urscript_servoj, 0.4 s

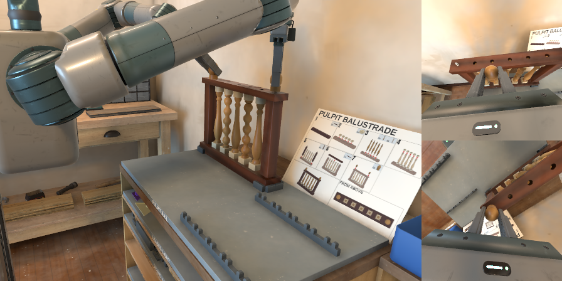R joints 113 14 -96 61 -71 99 -88, 716 -88 374, 1 0 -100, 70 71 1, 36. L joints 121 41 -102 125 -114 81 89, 651 179 382, 74 3 -67, 5 -100 1, 36. Torso joints 751. Base. Camera 33 -869 497, 48 82 -30, 87 -50 3
servoj([1.9662, 0.2450, -1.6824, 1.0640, -1.2346, 1.7344, -1.5345]) # right
rq_move(183) # right
servoj([2.1052, 0.7182, -1.7717, 2.1821, -1.9940, 1.4151, 1.5619]) # left
rq_move(183) # left
set_torso([0.751])
set_base([0.000, 0.000, 0.0000])

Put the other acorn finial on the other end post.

servoj([1.9651, 0.2451, -1.6826, 1.0638, -1.2347, 1.7333, -1.5353]) # right
rq_move(206) # right
servoj([2.1407, 0.8170, -1.8026, 1.9933, -1.9681, 1.4170, 1.4015]) # left
rq_move(207) # left
set_base([0.000, 0.000, 0.0003])
